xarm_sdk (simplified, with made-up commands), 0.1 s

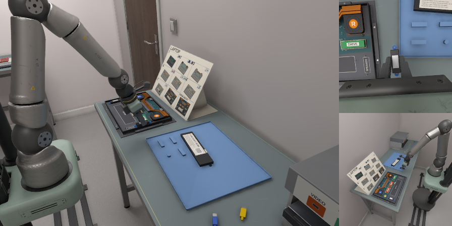R 432 111 92, 33 1 -95, 3 -100 0, 19. Base. Camera 166 -793 648, 35 80 -49, 90 -43 -5
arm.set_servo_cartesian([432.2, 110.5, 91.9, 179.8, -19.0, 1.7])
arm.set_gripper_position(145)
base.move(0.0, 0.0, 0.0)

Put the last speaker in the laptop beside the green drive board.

arm.set_servo_cartesian([419.9, 166.0, 80.9, 180.3, -19.1, 0.5])
arm.set_gripper_position(84)
base.move(0.0, -0.1, 0.0)
